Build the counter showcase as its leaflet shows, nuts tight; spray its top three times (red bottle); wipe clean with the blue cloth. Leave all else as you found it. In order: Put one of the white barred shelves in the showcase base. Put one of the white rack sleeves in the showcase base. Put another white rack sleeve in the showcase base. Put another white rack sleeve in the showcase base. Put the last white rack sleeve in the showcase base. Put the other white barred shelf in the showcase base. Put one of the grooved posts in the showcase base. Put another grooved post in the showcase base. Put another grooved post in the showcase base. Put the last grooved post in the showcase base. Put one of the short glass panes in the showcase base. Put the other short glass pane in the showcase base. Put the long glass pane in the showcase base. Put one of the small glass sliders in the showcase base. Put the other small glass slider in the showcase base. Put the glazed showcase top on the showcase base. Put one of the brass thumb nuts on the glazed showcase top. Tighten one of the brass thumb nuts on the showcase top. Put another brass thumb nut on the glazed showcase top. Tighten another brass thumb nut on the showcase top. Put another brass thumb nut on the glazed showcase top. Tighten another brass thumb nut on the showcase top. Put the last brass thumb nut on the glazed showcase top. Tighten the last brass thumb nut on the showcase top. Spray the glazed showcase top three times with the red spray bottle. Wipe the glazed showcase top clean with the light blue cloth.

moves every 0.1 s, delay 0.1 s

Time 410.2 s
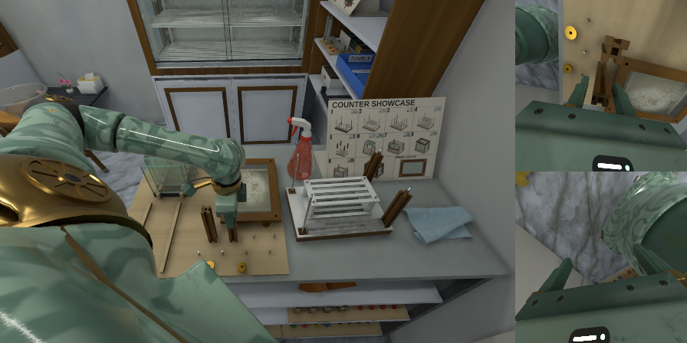C546 R537723177501600500410501543110e519605149 L481635339500600500498500600044e413557336

L500500500
hold
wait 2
L501489501
L501476501500499500500
L502466502500498500500
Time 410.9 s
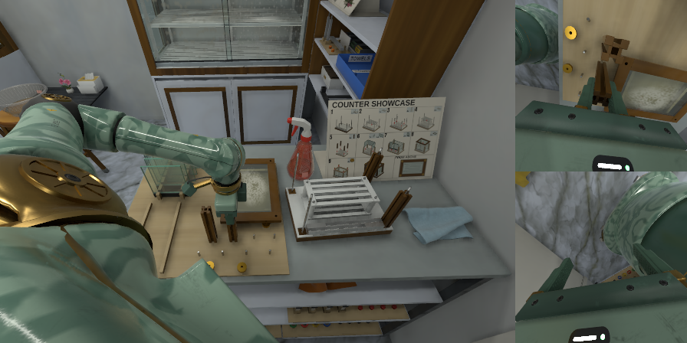C546 R537723177501600500410501543110e519605149 L482633340500600501498499600024e412556336

L506461505500495500500
L516462515499485500500
L525466524499476500500
L530469529500471500500
L531471530501470500500
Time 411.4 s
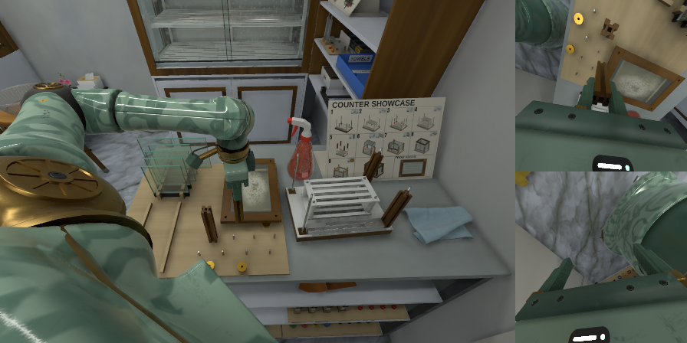C546 R537723178501600500410501543110e519605149 L488613346500600500476500597024e416554339

L531471530500470501500
L531470530500470500500
L531471530501470500500
L531471530501470500500
L531470530501470500500
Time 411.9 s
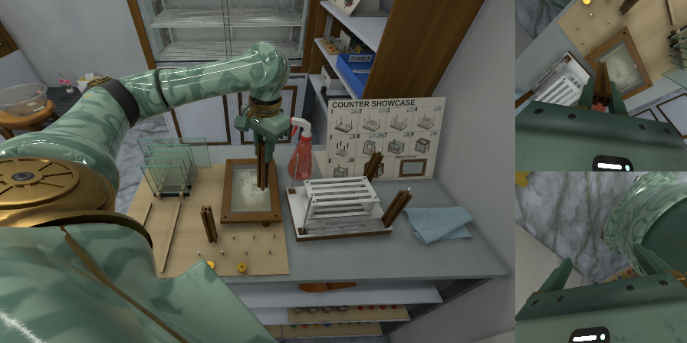C546 R537723177501600500410501543110e519605149 L505597362500600499427500568024e435554347

L530470530501469500500
L530471530501469500500
L530472530501470500500
L529477529501471500500
L526486526502474500500
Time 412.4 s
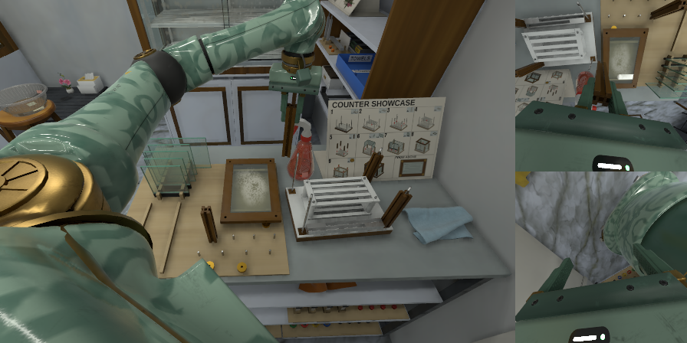C546 R537723177501600500410501543110e519605149 L522581379500600498401500516024e458543351

L516502516502484500500
L505515506
L499514501
hold
hold
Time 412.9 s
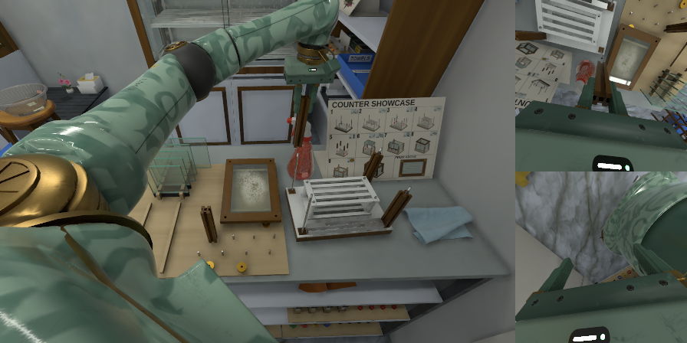C546 R537723177501600500410501543110e519605148 L529582386500600500400500491024e469542349

hold
L501503495
L501506491
L501506490
L501505491
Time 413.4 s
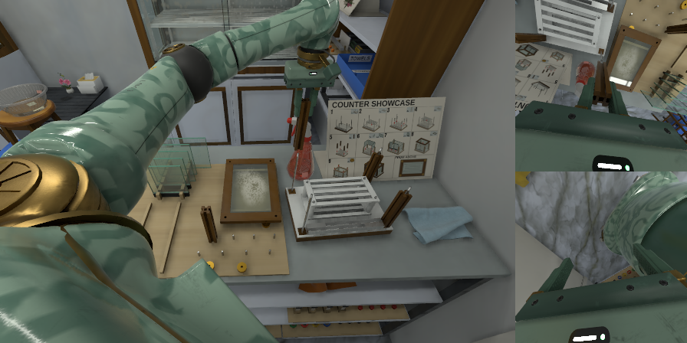C546 R537723177501600500410501543110e519605149 L530583384500600500400500492024e468543350

L501505495
L500504499
L500504500
L500504500
L500504500
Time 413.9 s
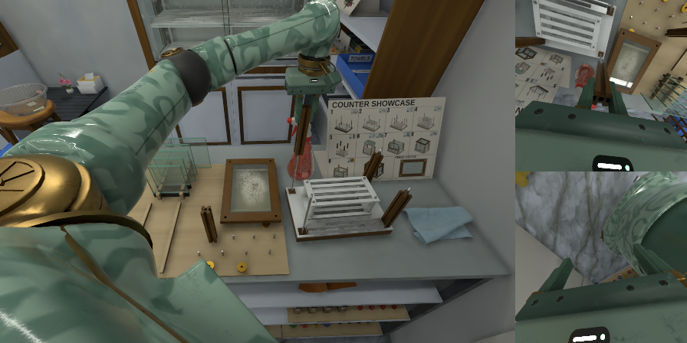C546 R537723177501600500410501543110e519605149 L530586382500600500400500491024e467544350

L500504499
L500503499
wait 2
L500499500
L500500500
L500507500
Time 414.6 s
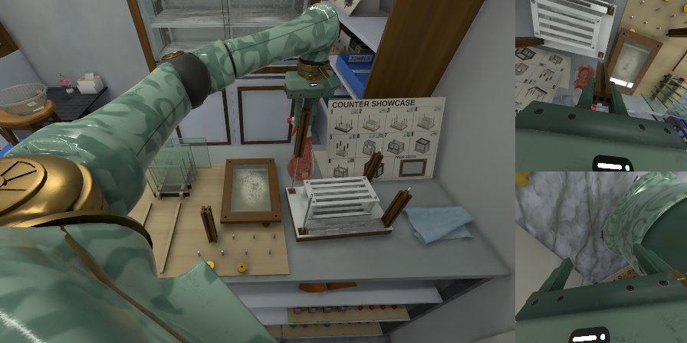C546 R537723177501600500410501543110e519605149 L530588382500600500400500491024e467545350

L499515500
L499524500
L500531500
L500535500e499522497
L500536500
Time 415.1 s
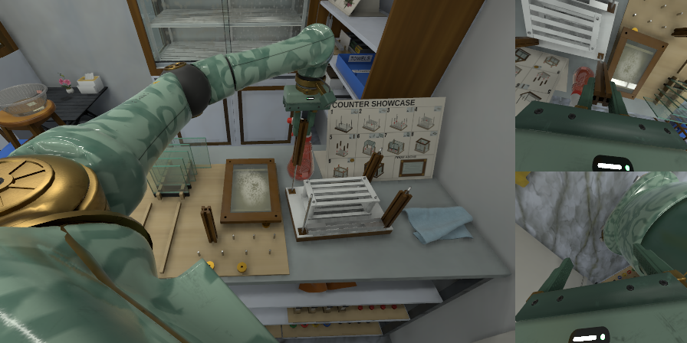C546 R537723177501600500410501543110e519605149 L530598382500600499400500491024e466550349

L500536500
L499536500
L499536500
L500535500
L500531500
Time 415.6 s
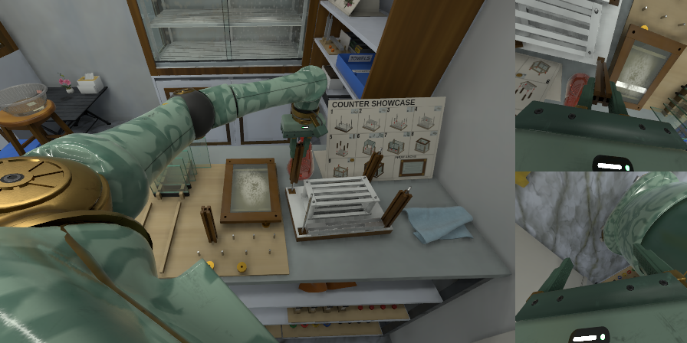C546 R537723177501600500410501543110e519604148 L530620382500600499400500491024e468563347

L499525500
L499517500
L500510500
L500504500
hold
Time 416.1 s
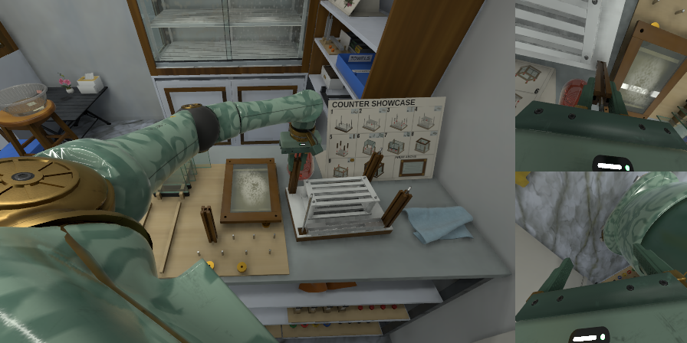C546 R537723178501600500410501543110e519604149 L530630382500600499400500491024e469567345

hold
L499503500500500500520
hold
hold
hold
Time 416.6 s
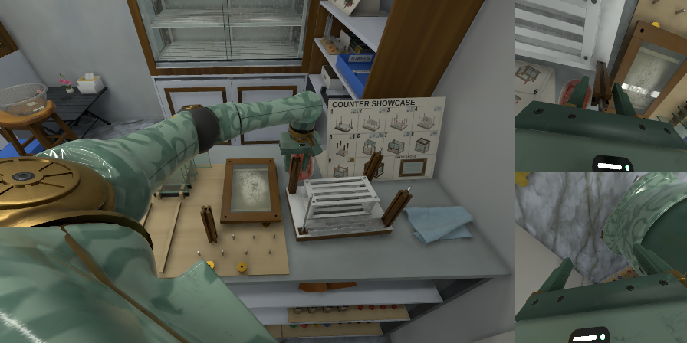C546 R537723177501600500410501543110e519604148 L530631382500600499400500491044e469567345

L500491499
L500477500
L501465500
L501457500
L493457495500505500500
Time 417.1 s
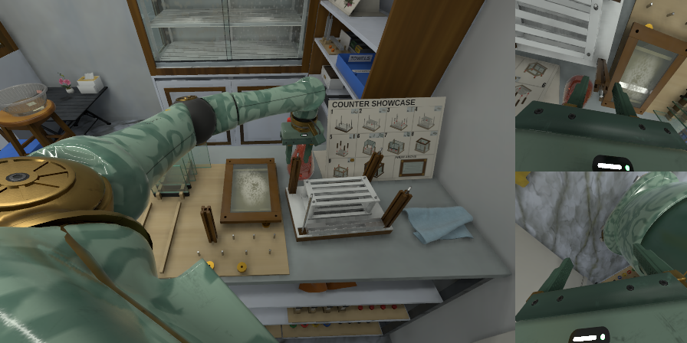C546 R537723177501600500410501543110e519604148 L530620382500600500400500491044e467563346

L482465487499513500500
L470478479499521500500
L461493473499528500500
L456502470499532500500
L455504469499533501500
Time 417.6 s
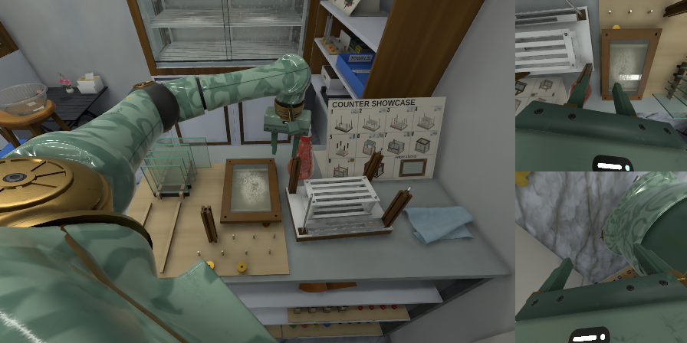C546 R537723177501600500410501543110e519604148 L516608372501600501404501527044e450557349

L456504469499533501500
L456504469498533501500
L455505469498533501500
L455504469499533500500
L455504469499532500500
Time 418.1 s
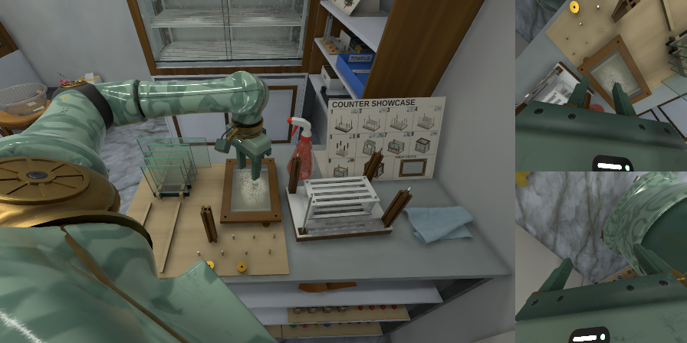C546 R537723177501600500410501543110e519604148 L491610356500600501438500579044e423554342

L455504469499532500500
L457506470499532500500
L459510472499530500500
L469515479499522501500
L485520489499511501500
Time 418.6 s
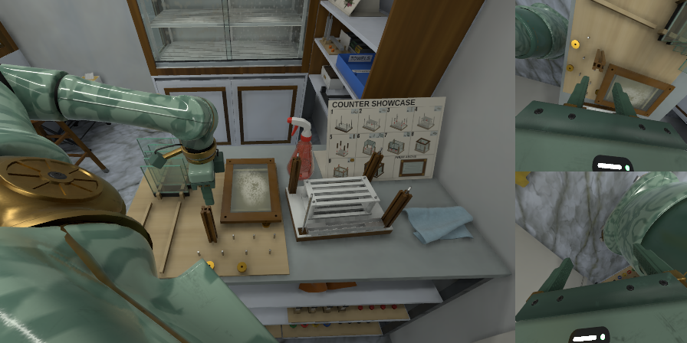C546 R537723178501600500410501543110e519604149 L468614341500600500492500600044e401539329

L496517497
L499508500500501500500
hold
hold
hold
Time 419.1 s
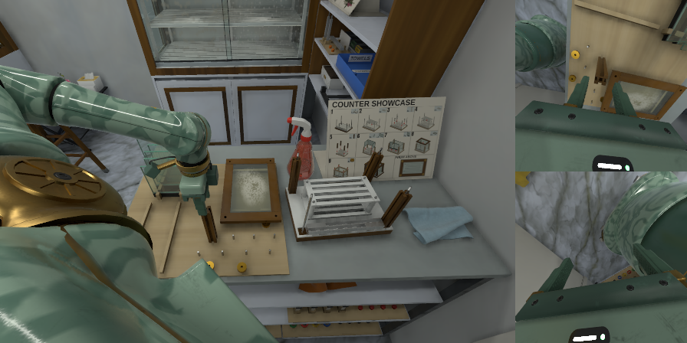C546 R537723177501600500410501543110e519604149 L466620339500600500498500600044e400537327

L501511500
L501522500
L500527500
L499527500
L500521499501500500500
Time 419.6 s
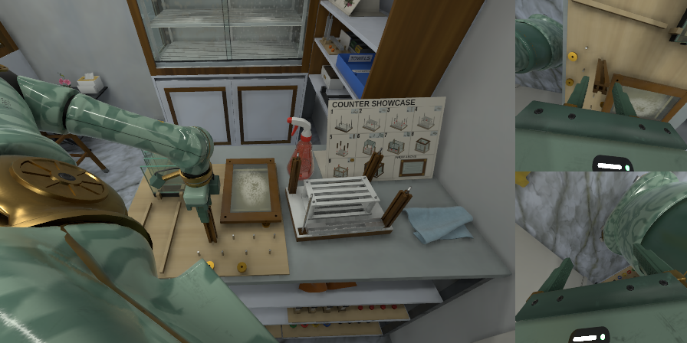C546 R537723177501600500410501543110e519604148 L466631339500600500498500600044e402542330

L500514499
L500507499
hold
L500500500
L500500500500500500475
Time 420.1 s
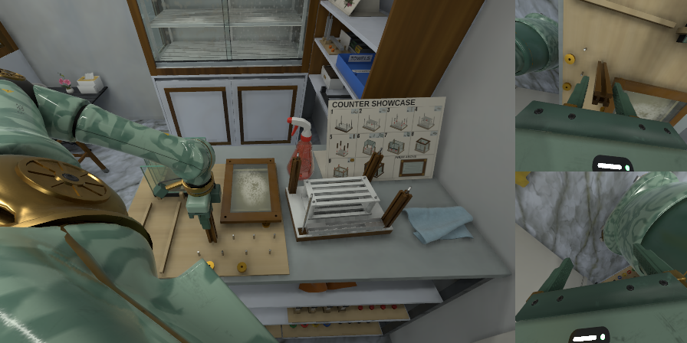C546 R537723177501600500410501543110e519604148 L466635339500600501498499600044e403544331

hold
hold
L500499500
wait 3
L500488500
L501476500500499500500
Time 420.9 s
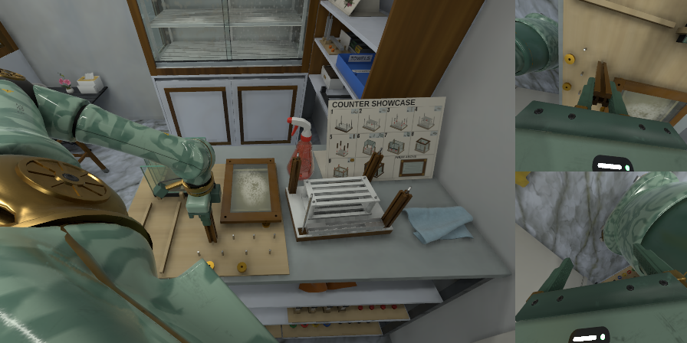C546 R537723177501600500410501543110e519604148 L466635339500600500498500600024e403544331

L503466501500498500500
L508461501500495500500
L522463502499485500500
L536467504499476500500
L543469506500471500500
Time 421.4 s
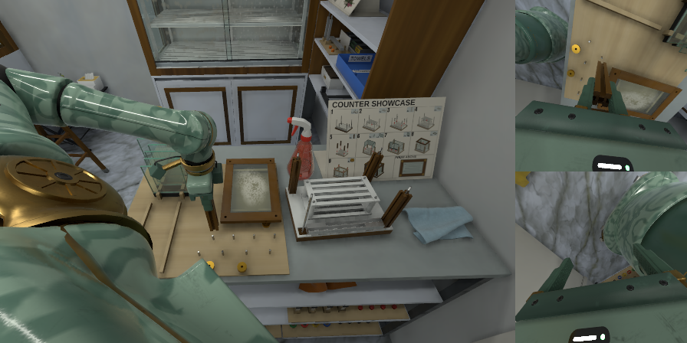C546 R537723178501600500410501543110e519604149 L473615340500600500481500598024e405543332

L545470505500470501500e537525526
L545471505500470501500
L545470505500470500500
L545471505500469500500
L544471505500469500500
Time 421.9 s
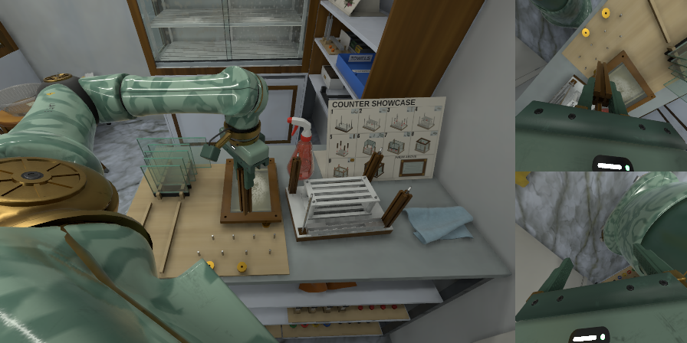C546 R537723177501600500410501543110e519604148 L494600342500600500435500576024e422551342

L544471505501470500500
L543470505501470500500
L543470504500470500500
L543472504500470499500
L541477505501471499500
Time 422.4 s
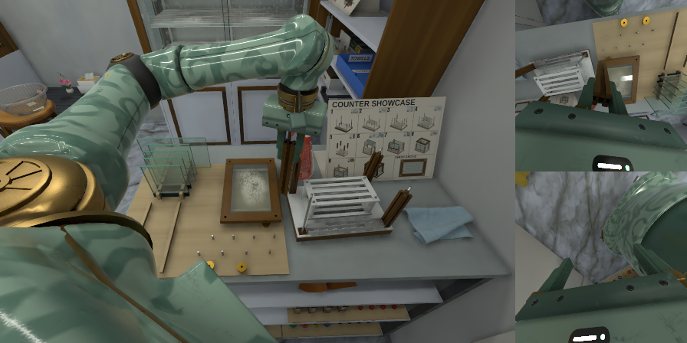C546 R537723177501600500410501543110e519604148 L518584345499600499404499528024e448544350

L537485505501474500500
L522502503501484500500
L507515500501494499500e504513500
L500513500
hold
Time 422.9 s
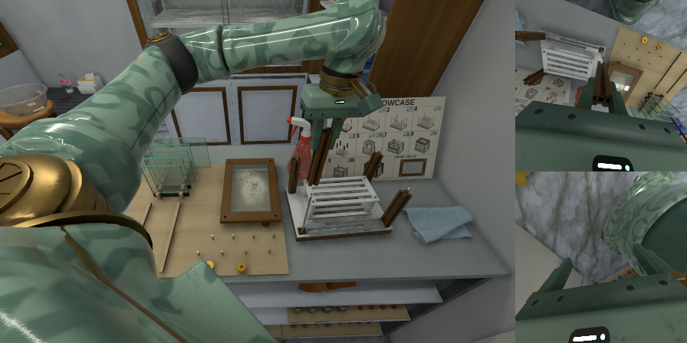C546 R537723177501600500410501543110e518604149 L533580346499600500400499491024e462540350

hold
hold
L499503495
L499506491
L499506490499501499500
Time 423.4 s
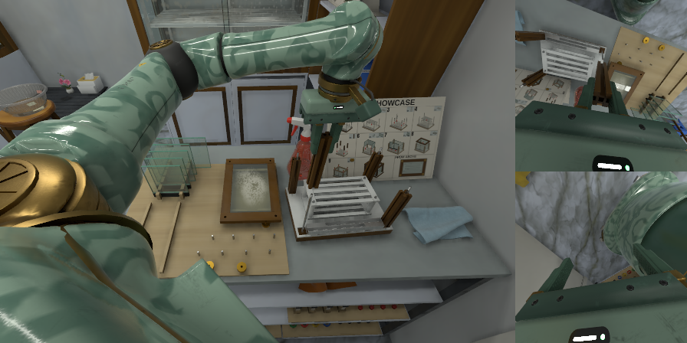C546 R537723177501600500410501543110e519604148 L533582345500600500400500491024e462541350

L500505491
L500504495
L500504498
L500504499
L500504500
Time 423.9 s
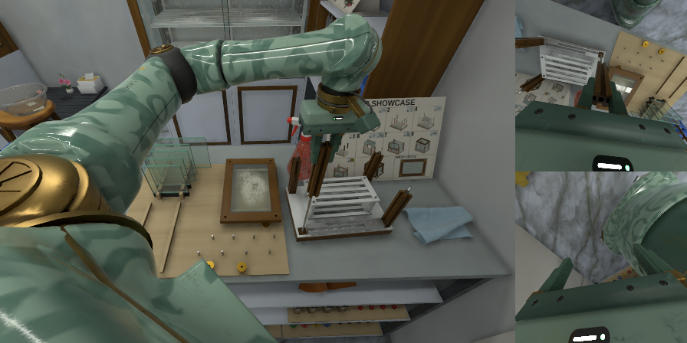C546 R537723177501600500410501543110e519604148 L533585342501600499400501492024e462543350

L500505500
L500505500
hold
hold
hold
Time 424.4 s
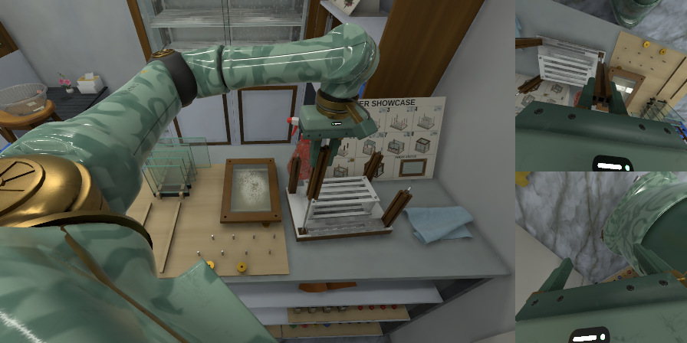C546 R537723177501600500410501543110e519604148 L533587342501600499400501492024e462545350

L500507499
L499516499
L499526500
L500537500
L500536500
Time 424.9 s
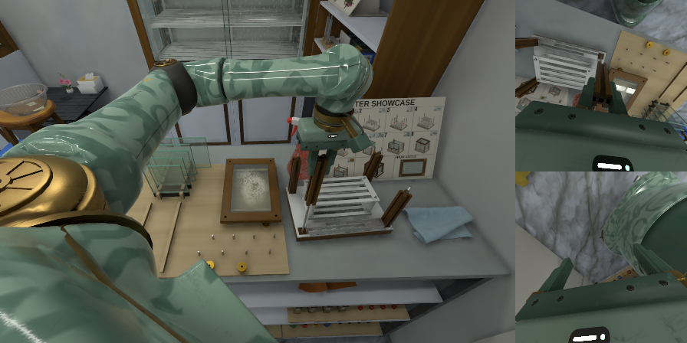C546 R537723177501600500410501543110e519604149 L533596342501600499400501492024e461548350

L500535499e497524496
L500535499e498525495
L500536500
L500537500
L500535499
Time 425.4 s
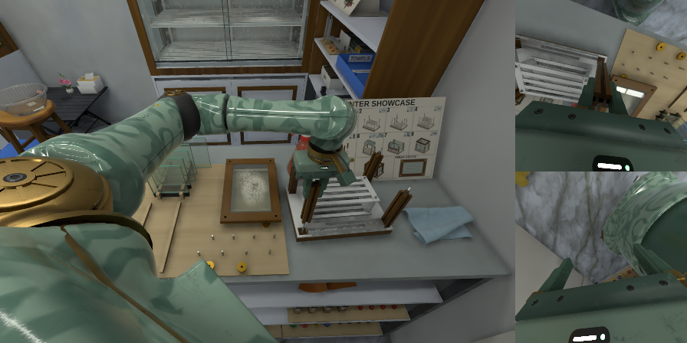C546 R537723177501600500410501543110e519604148 L533616342501600499400500491024e461561348

L499531499
L499525499
L500517500
L500510500
L500504499501500500500
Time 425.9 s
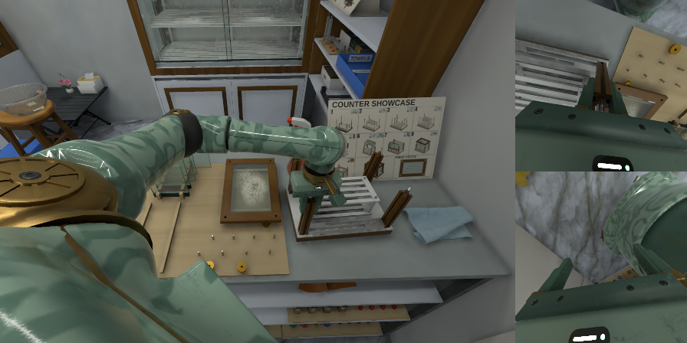C546 R537723177501600500410501543110e519604148 L533630342501600499400501491024e461569345

hold
hold
L500501499500500500520
hold
hold
hold
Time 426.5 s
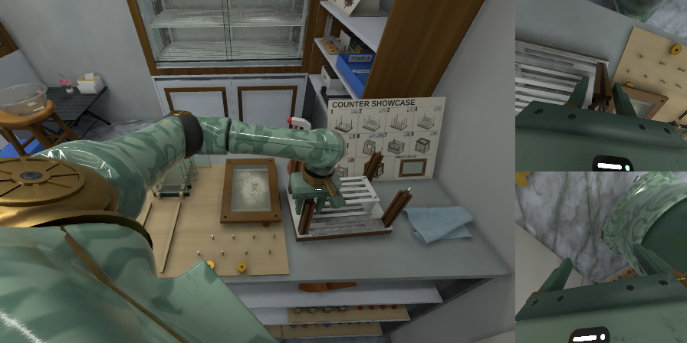C546 R537723177501600500410501543110e519605149 L533631342501600499400501491044e461570345

L500497501
L500484501
L500470500
L500459500
L497454501500501500478
